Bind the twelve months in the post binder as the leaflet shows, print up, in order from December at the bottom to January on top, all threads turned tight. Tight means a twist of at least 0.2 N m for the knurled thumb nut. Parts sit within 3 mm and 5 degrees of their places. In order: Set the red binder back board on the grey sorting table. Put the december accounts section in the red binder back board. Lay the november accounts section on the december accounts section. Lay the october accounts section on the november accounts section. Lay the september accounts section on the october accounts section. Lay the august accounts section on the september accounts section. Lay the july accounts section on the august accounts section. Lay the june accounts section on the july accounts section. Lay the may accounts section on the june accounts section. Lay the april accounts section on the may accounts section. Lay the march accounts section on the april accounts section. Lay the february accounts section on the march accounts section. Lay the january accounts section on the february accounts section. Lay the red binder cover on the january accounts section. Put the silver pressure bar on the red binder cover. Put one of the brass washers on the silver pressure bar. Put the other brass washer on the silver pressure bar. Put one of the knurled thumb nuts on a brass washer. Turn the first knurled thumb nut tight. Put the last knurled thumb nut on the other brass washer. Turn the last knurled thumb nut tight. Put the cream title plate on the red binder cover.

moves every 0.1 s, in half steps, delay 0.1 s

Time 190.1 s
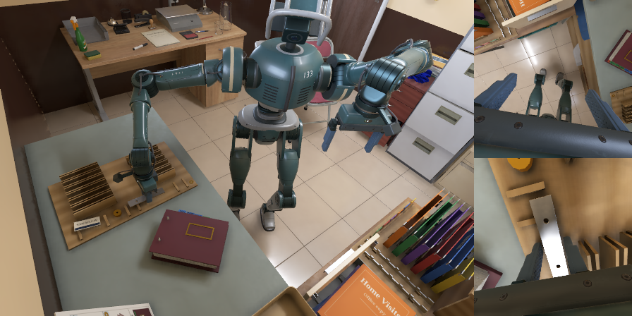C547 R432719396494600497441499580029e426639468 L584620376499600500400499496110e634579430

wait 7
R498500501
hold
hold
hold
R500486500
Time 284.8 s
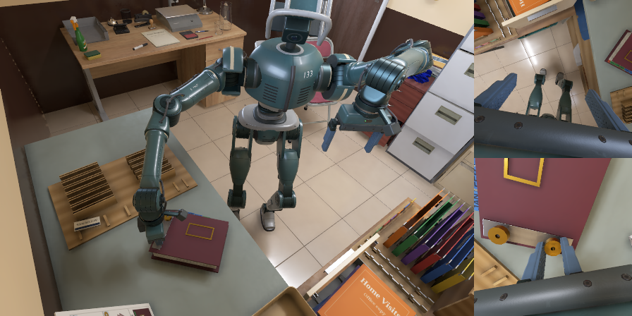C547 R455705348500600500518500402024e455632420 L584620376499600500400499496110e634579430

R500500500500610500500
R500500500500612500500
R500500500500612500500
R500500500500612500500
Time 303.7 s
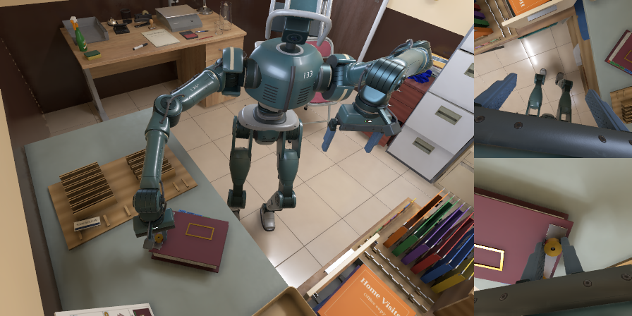C547 R455705348501600500403501477026e456632420 L584620376499600500400499496110e634579430

R500500500500470500504
hold
hold
R500500500500508500490
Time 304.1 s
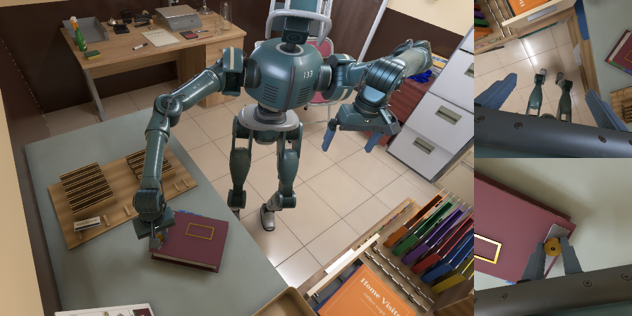C547 R455705348500600501412501453025e456632420 L584620376499600500400499496110e634579430

R500500500500516500500
R500500500500514500500
hold
hold
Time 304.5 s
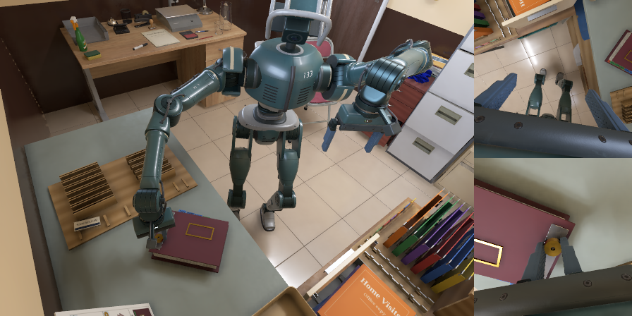C547 R455705348501600501408501460024e456632420 L584620376499600500400499496110e634579430

hold
hold
R500500500500510500500
R500500500500520500500
R500500500500526500500
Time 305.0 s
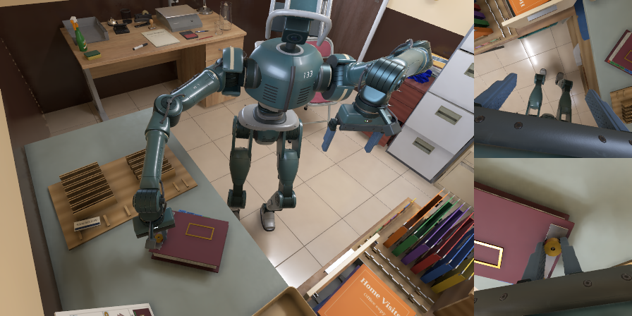C547 R455705348501600501407501464024e456632420 L584620376499600500400499496110e634579430

R500500500500526500500
R500500500500524500500
R500500500500522500500
R500500500500516500500
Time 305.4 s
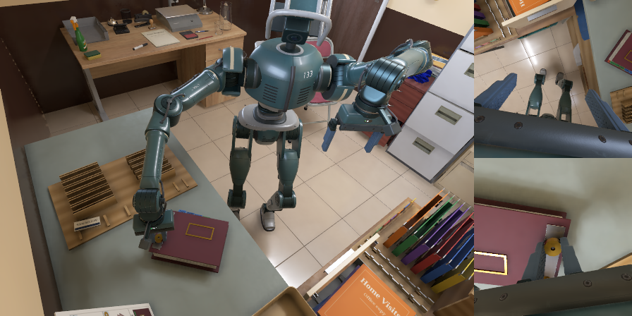C547 R455705348501600501402501481024e456632420 L584620376499600500400499496110e634579430

hold
hold
R500500500500502500511
hold
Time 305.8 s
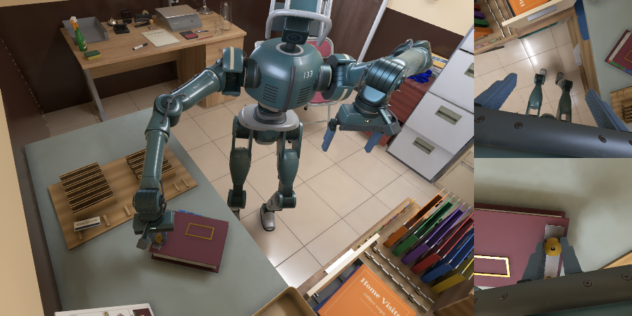C547 R455705348501600501401501485024e456632420 L584620376499600500400499496110e634579430

hold
hold
R500496500
R500476500
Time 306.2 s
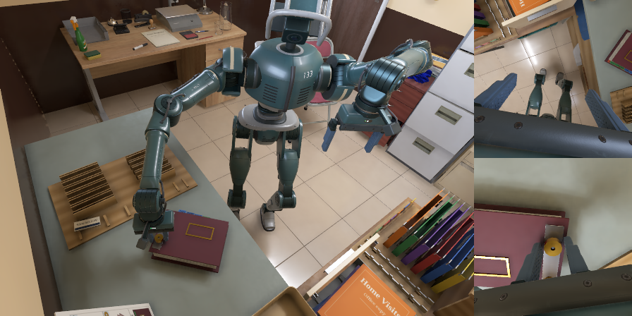C547 R455705348501600501401501486035e456632420 L584620376499600500400499496110e634579430

R499452502501502502500
R487442518502518506500
R471446537502534508510
R457456552502536508500
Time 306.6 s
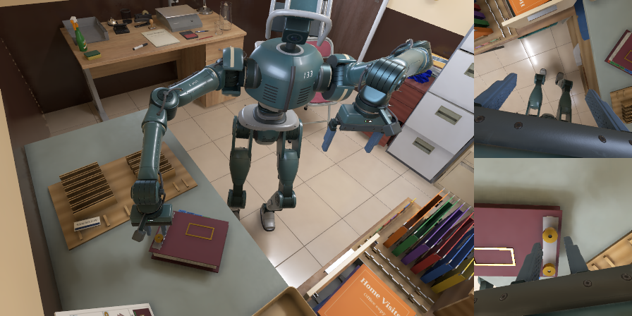C547 R453696350498600501400498495035e453627422 L584620376499600500400499496110e634579430

R452468559502534508500
R458478556502526506500
R466484547501520504500
R480492526501512502500
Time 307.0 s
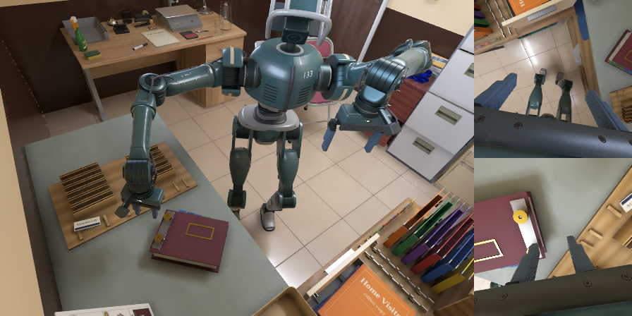C547 R444689362493600503402493517045e442622432 L584620376499600500400499496110e634579430

R492498509
R500500500
hold
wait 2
B500500501
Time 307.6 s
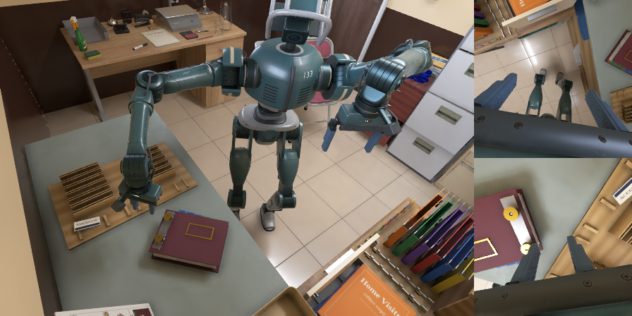C547 R442689364493600504402492521045e440621436 L584620376499600500400499496110e634579430

B501499505
B502498507
hold
hold
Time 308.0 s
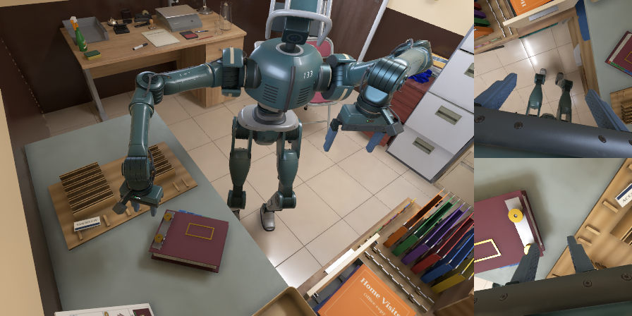C547 R444689362493600503402492519045e440621434 L586620376499600500400499495110e634579431

B500500501
hold
B501500502
B501500503
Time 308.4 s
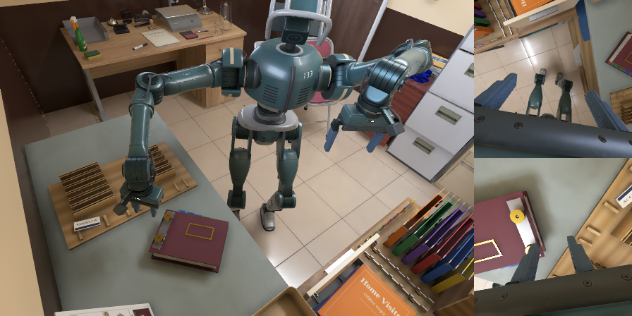C547 R444689362493600503402492519045e440621433 L586620376499600500400499495110e634579431

B501499504
B501499504
B501499504
B501499505
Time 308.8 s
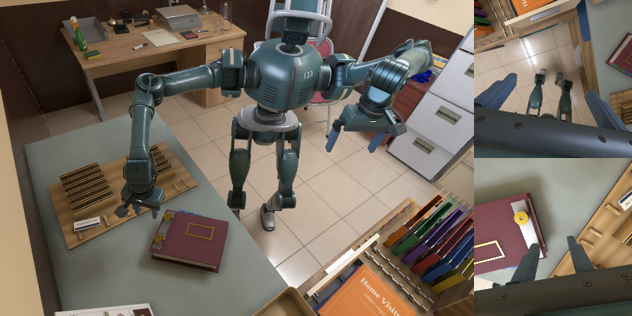C547 R445689360493600503402492518045e441621432 L587620376499600500400499493110e635579431

B502499505
B502499506
B502499506
B501498507
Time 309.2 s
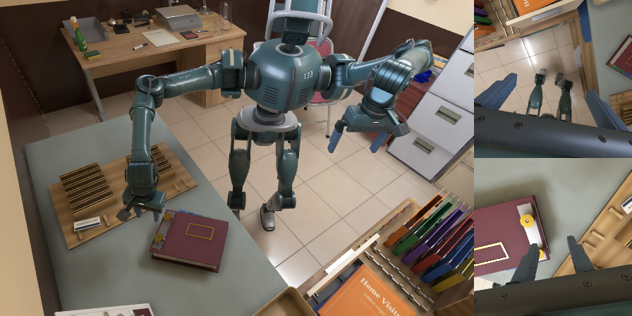C547 R447689357493600503402492516045e441621429 L588620375499600500400499492110e635579432

B502498507
B502498508
B502499508
B502499508
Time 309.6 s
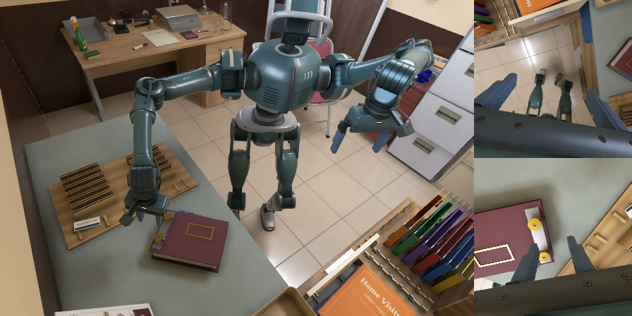C547 R449689354493600503401492514045e442621426 L590620375499600500401499490110e636579433

B502498508
B503498509
B503498509
B503498509
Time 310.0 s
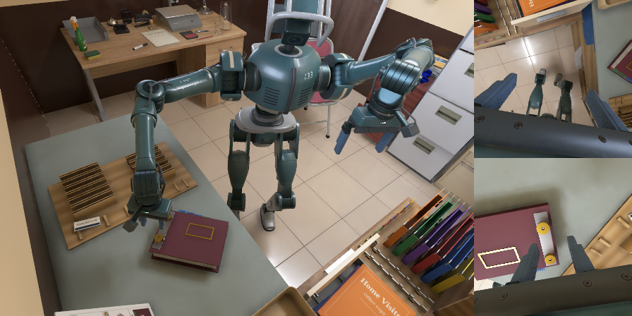C547 R452689350493600503401492512045e443621422 L593620375499600500401499487110e637579434

B502498509
B502498509
B502498509
B502498509
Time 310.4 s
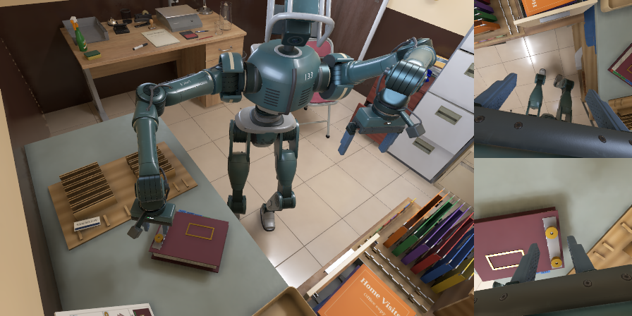C547 R456689346492600503401492509045e445621418 L595620375499600500401499484110e638579435

B503499509
B503499509
B502498509
B502498509
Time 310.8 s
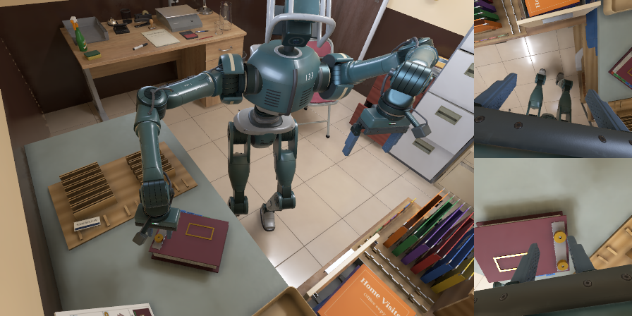C547 R459689343492600503401492506045e446621414 L598620375499600500402499482110e639579436

B502498508
B502498508
B502498507
B502499507
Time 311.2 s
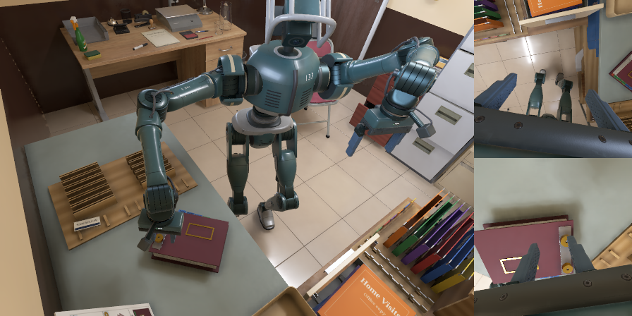C547 R462689339492600502400492504045e448621410 L600620375499600500402499479110e640579437

B502499507
B502499507
B502499506
B502499505
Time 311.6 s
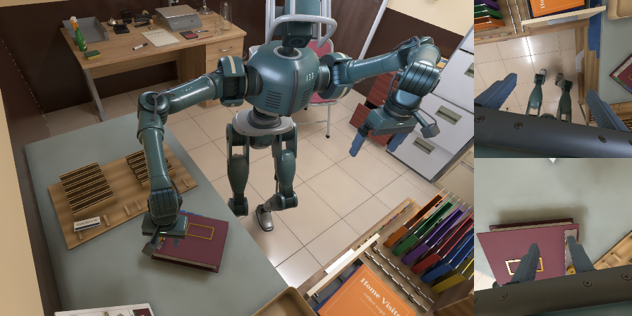C547 R465689337492600502400492502045e449621407 L602620375499600500403499477110e640579438

B501499505
B501499505
B501499504
B501499503
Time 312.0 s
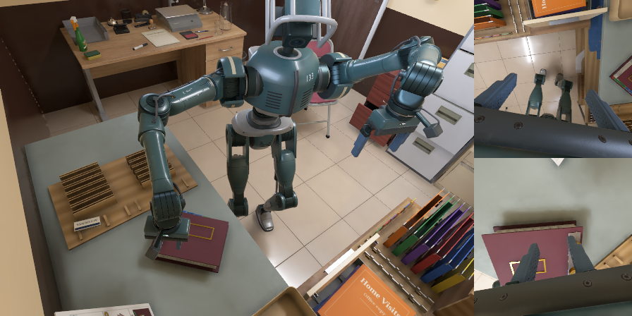C547 R467689335492600502400492500045e450621405 L604620375499600500403499476110e641579438

B501499503
hold
B500500502
hold
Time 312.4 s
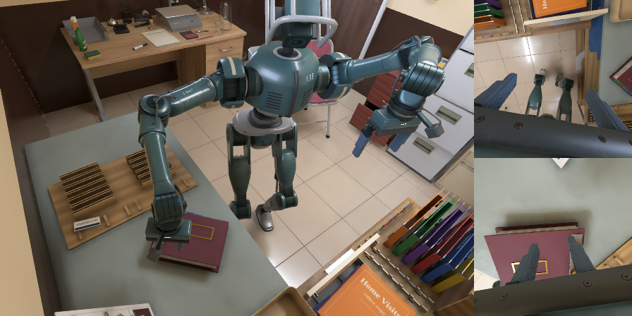C547 R468689334492600502400492500045e450621403 L604620375499600500403499475110e641579439

B501500502
B503497511
B508494528
B513491545
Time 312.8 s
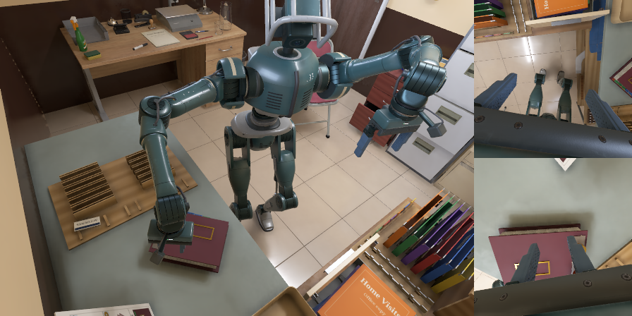C547 R471689331492600502400492497045e451621401 L606620376499600500404499473110e641579439

B516489555
B515489556
B513491546
B508494529
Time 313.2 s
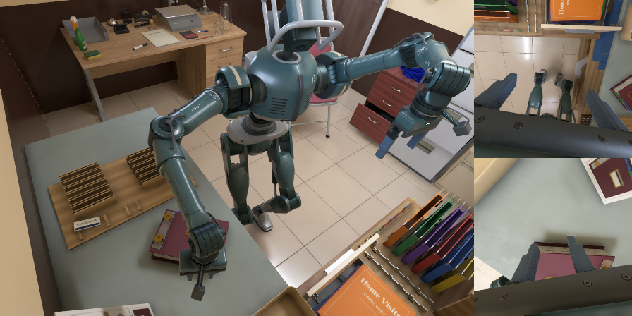C547 R494689312492600501402492482045e463621380 L621620378499600500409499458110e645579446

hold
hold
hold
hold
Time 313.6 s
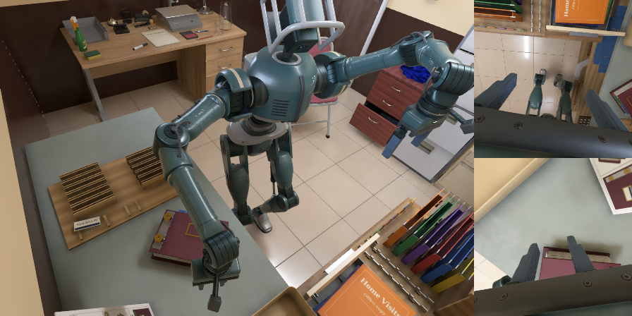C547 R499689309492600500403492479045e468621373 L624620379499600500411499455110e646579449

hold
hold
hold
R475494513499510502500
R446490530499520504500
